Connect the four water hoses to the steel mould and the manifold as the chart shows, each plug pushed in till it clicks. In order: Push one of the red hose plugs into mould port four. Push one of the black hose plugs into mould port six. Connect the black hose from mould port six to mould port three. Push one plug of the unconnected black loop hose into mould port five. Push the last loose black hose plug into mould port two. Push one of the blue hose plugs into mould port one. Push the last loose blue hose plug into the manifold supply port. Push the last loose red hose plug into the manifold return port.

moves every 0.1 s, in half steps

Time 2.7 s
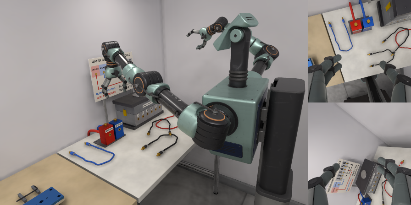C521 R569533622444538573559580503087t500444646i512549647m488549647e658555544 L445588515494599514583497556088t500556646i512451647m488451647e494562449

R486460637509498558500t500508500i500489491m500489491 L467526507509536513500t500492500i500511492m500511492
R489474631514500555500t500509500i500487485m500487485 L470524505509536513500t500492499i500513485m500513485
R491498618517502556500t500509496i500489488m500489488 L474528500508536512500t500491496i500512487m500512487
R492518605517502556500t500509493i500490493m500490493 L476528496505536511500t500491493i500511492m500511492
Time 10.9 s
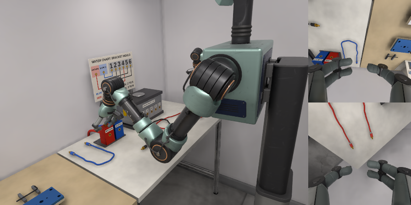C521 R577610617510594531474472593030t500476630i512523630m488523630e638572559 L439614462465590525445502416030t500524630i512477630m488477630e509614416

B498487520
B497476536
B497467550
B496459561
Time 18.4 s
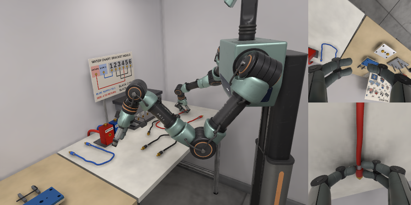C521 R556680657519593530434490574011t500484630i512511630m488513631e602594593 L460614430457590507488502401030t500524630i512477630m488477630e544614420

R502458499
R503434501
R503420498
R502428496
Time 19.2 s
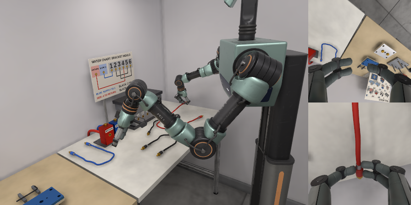C521 R556662657519593530434489574011t500484630i512511630m488513631e609577602 L460614430457590507488502401030t500524630i512477630m488477630e544614419

hold
R493494493500492504500
R481490489500482507500
R468488483500472512500
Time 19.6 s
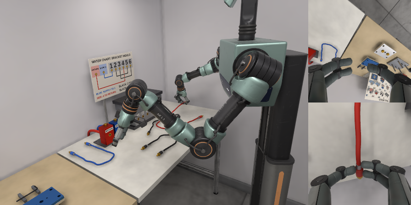C521 R553661656513594532428487568011t500484630i512511630m488513631e610574603 L460613430457590507488502401030t500524630i512477630m488477630e544614419

R455488479503462515500
R450486475504456514500
R448488472505456511500
R447488470507454510500
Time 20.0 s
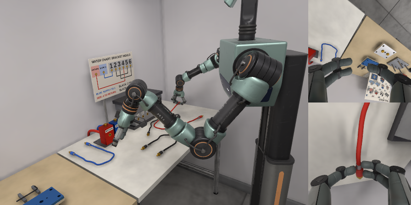C521 R541659651493593536412478541011t500484630i512511630m488513631e611567605 L460614430457590507488502401030t500524630i512477630m488477630e544614419

R445488467508452509500
R447490463509452503500
R447492458510448501500
R449494454509448496500
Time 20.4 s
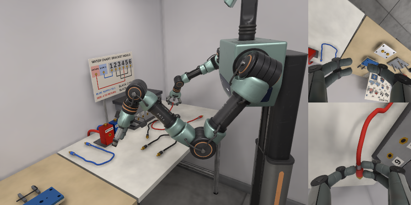C521 R530658644480591537404474510011t500484630i512511630m488513631e611569605 L460614430457590507488502401030t500524630i512477630m488477630e544614420

R450496452512446492500
R451498446510446489500
R457500444508446487500
R462504441507446488500
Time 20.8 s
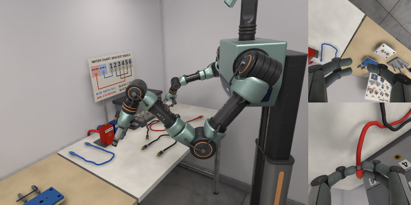C521 R520658634472590533406483470011t500484630i512511630m488513631e611581600 L460614430457590507488502401030t500524630i512477630m488477630e544614420

R468506440505446490500
R473508436503446493500
R474512438500448496500
R466518451500450496500
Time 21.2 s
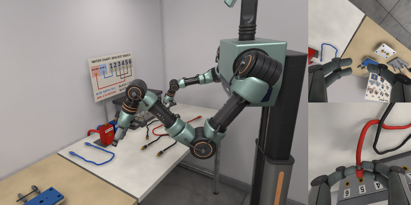C521 R512661619466591522427489432011t500484630i512511630m488513631e609589596 L460613430457590507488502401030t500524630i512477630m488477630e544614420

R452520467499454498500
R452516488500470500500
R458510506500484500500
R478504510
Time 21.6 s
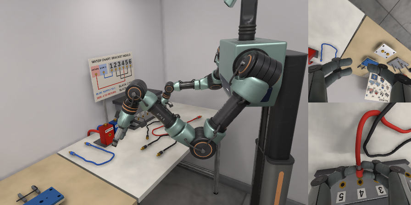C521 R502665618463592514442489419011t500484630i512511630m488513631e601600589 L460614430457590507488502401030t500524630i512477630m488477630e544614420

R493498504
hold
R503496498
hold
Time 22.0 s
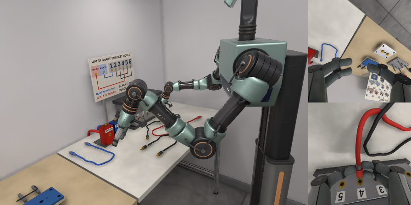C521 R501665618463592514442489419011t500484630i512511630m488513631e599600588 L460613430457590507488502401030t500524630i512477630m488477630e544614420

hold
hold
hold
R497500502
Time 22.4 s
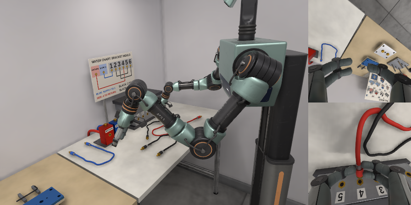C521 R501665619463592514442489420011t500484630i512511630m488513631e599600588 L460614430457590507488502401030t500524630i512477630m488477630e544614420

R491502508500502500500
R483500511
R480498513
R482498512
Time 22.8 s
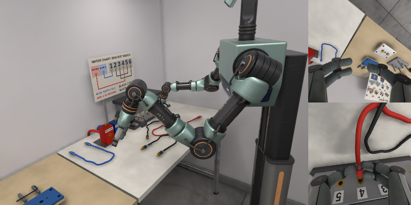C521 R497666622463592514441489420011t500484630i512511630m488513631e594602586 L460614430457590507488502401030t500524630i512477630m488477630e544614420

R485496510
R488496508
R488496508
R485496510
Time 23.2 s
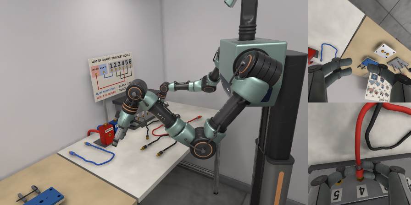C521 R495666624463592515441489420011t500484630i512510630m488514631e590602585 L460613430457590507488502401030t500524630i512477630m488477630e544614420

R480496513
R480498513
R478496514
R480498513
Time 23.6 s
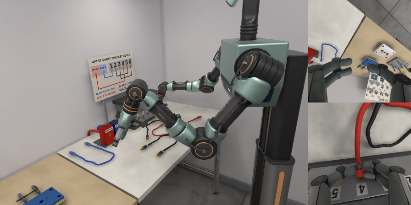C521 R492666625464592514441489420011t500484630i512510629m488514631e585603584 L461613429457590507488502401030t500524630i512477630m488477630e544614420

hold
R497498502
R503498498
R507498493
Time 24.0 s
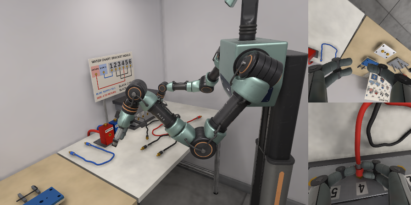C521 R492666625463592515441489420011t500484630i512510629m488513631e586603584 L460614430457590507488502401030t500524630i512477630m488477630e543614420

R511498491
R511498491
hold
hold
